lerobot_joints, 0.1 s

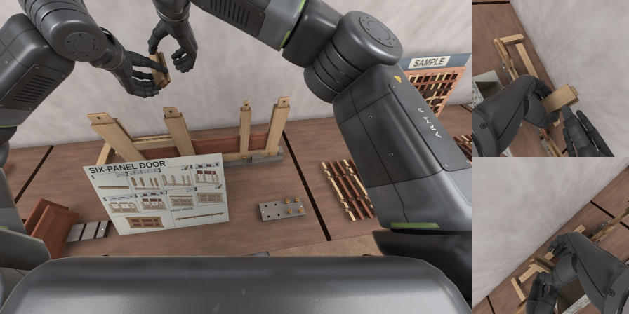R joints 104 -6 -74 66 72 -84 140, 530 189 486, 18 76 -63, 61 -59 -54, 48, tips 15 15 124, 21 79 125, 4 79 125, -12 79 121, -28 81 109. L joints 83 54 -57 117 64 -96 160, 509 217 443, 64 -57 -52, -22 -78 59, 31, tips 14 -23 124, 21 -69 125, 4 -69 124, -12 -69 122, -27 -68 109. Torso joints 389. Base. Head 0 55. Camera 64 1 672, 57 0 -82, 0 -100 0
{"right_j1.pos": 104.3, "right_j2.pos": -5.5, "right_j3.pos": -74.2, "right_j4.pos": 65.8, "right_j5.pos": 72.4, "right_j6.pos": -84.5, "right_j7.pos": 140.3, "right_grip.pos": 50, "right_thumb_x.pos": 14.7, "right_thumb_y.pos": 15.4, "right_thumb_z.pos": 124.3, "right_index_x.pos": 21.3, "right_index_y.pos": 78.5, "right_index_z.pos": 125.3, "right_middle_x.pos": 4.2, "right_middle_y.pos": 78.8, "right_middle_z.pos": 124.9, "right_ring_x.pos": -12.2, "right_ring_y.pos": 78.8, "right_ring_z.pos": 121.5, "right_little_x.pos": -27.6, "right_little_y.pos": 80.7, "right_little_z.pos": 109.1, "left_j1.pos": 83.3, "left_j2.pos": 53.7, "left_j3.pos": -56.6, "left_j4.pos": 117.4, "left_j5.pos": 63.9, "left_j6.pos": -96.2, "left_j7.pos": 159.9, "left_grip.pos": 32, "left_thumb_x.pos": 14.1, "left_thumb_y.pos": -23.3, "left_thumb_z.pos": 124.1, "left_index_x.pos": 20.5, "left_index_y.pos": -69.2, "left_index_z.pos": 125.3, "left_middle_x.pos": 3.7, "left_middle_y.pos": -69.4, "left_middle_z.pos": 124.5, "left_ring_x.pos": -12.5, "left_ring_y.pos": -69.3, "left_ring_z.pos": 121.6, "left_little_x.pos": -27.5, "left_little_y.pos": -67.5, "left_little_z.pos": 109.1, "t1.pos": 388.9, "forward.pos": 0.0, "left.pos": 0.0, "turn_left.pos": 0.0, "pan.pos": -0.1, "tilt.pos": 54.9}

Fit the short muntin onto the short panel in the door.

{"right_j1.pos": 105.4, "right_j2.pos": -8.0, "right_j3.pos": -79.0, "right_j4.pos": 62.5, "right_j5.pos": 74.8, "right_j6.pos": -80.3, "right_j7.pos": 141.0, "right_grip.pos": 50, "right_thumb_x.pos": 14.6, "right_thumb_y.pos": 14.6, "right_thumb_z.pos": 124.4, "right_index_x.pos": 21.4, "right_index_y.pos": 78.3, "right_index_z.pos": 125.2, "right_middle_x.pos": 4.2, "right_middle_y.pos": 78.7, "right_middle_z.pos": 124.9, "right_ring_x.pos": -12.3, "right_ring_y.pos": 78.7, "right_ring_z.pos": 121.5, "right_little_x.pos": -27.7, "right_little_y.pos": 80.5, "right_little_z.pos": 109.1, "left_j1.pos": 83.2, "left_j2.pos": 53.8, "left_j3.pos": -56.7, "left_j4.pos": 117.5, "left_j5.pos": 63.8, "left_j6.pos": -96.1, "left_j7.pos": 159.9, "left_grip.pos": 17, "left_thumb_x.pos": 13.3, "left_thumb_y.pos": -43.7, "left_thumb_z.pos": 118.9, "left_index_x.pos": 20.1, "left_index_y.pos": -57.9, "left_index_z.pos": 122.0, "left_middle_x.pos": 3.8, "left_middle_y.pos": -65.5, "left_middle_z.pos": 123.6, "left_ring_x.pos": -11.7, "left_ring_y.pos": -62.5, "left_ring_z.pos": 119.6, "left_little_x.pos": -27.6, "left_little_y.pos": -68.2, "left_little_z.pos": 109.0, "t1.pos": 390.1, "forward.pos": 0.0, "left.pos": -0.1, "turn_left.pos": 0.0, "pan.pos": -0.1, "tilt.pos": 54.9}
